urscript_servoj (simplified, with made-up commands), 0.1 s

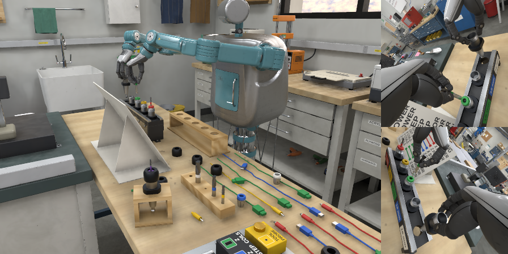R joints 93 64 -71 92 93 -69 -7, 553 -324 227, 0 0 -100, 82 58 0, 22, tips 16 29 124, 24 66 125, 6 66 124. L joints 106 -8 -86 61 73 -67 39, 556 -153 232, 0 0 -100, -82 57 0, 2, tips 15 -37 124, 24 -54 125, 7 -54 126. Torso joints 300. Base. Camera 1049 1247 521, -46 -82 -34, -87 49 0
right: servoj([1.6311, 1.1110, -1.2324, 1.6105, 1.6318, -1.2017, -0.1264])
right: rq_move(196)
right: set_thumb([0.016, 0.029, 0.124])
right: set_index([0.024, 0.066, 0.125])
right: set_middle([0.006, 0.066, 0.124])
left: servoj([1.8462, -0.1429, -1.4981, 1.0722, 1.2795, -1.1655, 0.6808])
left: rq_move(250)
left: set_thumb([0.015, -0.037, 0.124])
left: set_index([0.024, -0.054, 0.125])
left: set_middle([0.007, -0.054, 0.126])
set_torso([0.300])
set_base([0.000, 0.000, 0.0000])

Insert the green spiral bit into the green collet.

right: servoj([1.6335, 1.1104, -1.2315, 1.6112, 1.6312, -1.2042, -0.1245])
right: rq_move(235)
right: set_thumb([0.017, 0.053, 0.116])
right: set_index([0.022, 0.053, 0.121])
right: set_middle([0.006, 0.054, 0.119])
left: servoj([1.8461, -0.1403, -1.4969, 1.0765, 1.2781, -1.1647, 0.6829])
left: rq_move(255)
left: set_thumb([0.016, -0.041, 0.123])
left: set_index([0.023, -0.052, 0.124])
left: set_middle([0.006, -0.051, 0.124])
set_base([0.000, 0.000, -0.0001])
